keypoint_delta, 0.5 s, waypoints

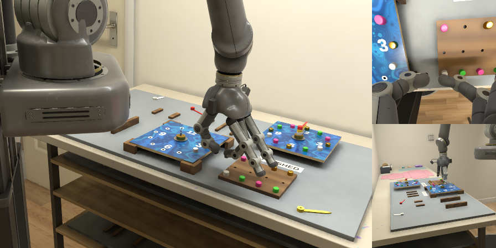R 111 423 893, 0 100 0, 78 0 -63, 14, tips 0 -20 157, 30 121 160, 0 18 160, -30 122 159. Base. Camera 487, 2 36 93, 100 -6 0

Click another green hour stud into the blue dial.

R549510448510499513493499488t500500500i500503497m500500500r500502498 B500500500
